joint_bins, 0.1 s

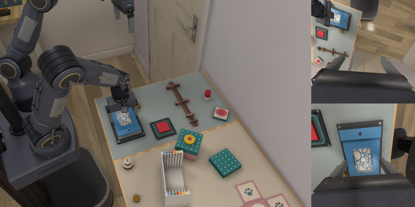R joints -5 20 0 122 -29 44 -51, 369 -201 886, 0 0 -100, -98 20 0, 99. L joints -34 45 -4 37 -15 108 28, 521 20 1177, 0 0 -100, 0 100 0, 110. Torso joints 480. Base. Camera 101 -877 1794, 35 55 -76, 84 -54 0

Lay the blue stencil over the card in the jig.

128 129 128 128 127 126 128 219 128 128 128 128 128 128 128 255 128 128 128 128
